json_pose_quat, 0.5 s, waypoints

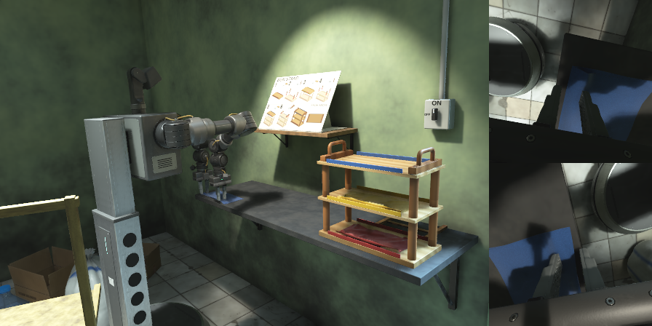R 447 -56 829, -1 0 -100, -99 16 1, 27. L 477 128 830, 0 0 -100, 99 -16 0, 27. Base. Camera -743 -1444 1368, 69 70 -19, 70 -71 -6
{"right": {"position": [0.447, -0.056, 0.829], "rotation": [0.002, 0.650, -0.760, -0.003], "gripper": 0.027}, "left": {"position": [0.477, 0.128, 0.830], "rotation": [0.002, 0.763, 0.647, 0.001], "gripper": 0.027}, "base": [0.000, 0.000, 0.000]}

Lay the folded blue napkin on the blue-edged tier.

{"right": {"position": [0.447, -0.056, 0.813], "rotation": [0.001, 0.650, -0.760, -0.002]}, "left": {"position": [0.477, 0.127, 0.814], "rotation": [0.002, 0.762, 0.647, 0.001]}, "base": [0.000, 0.000, -0.001]}
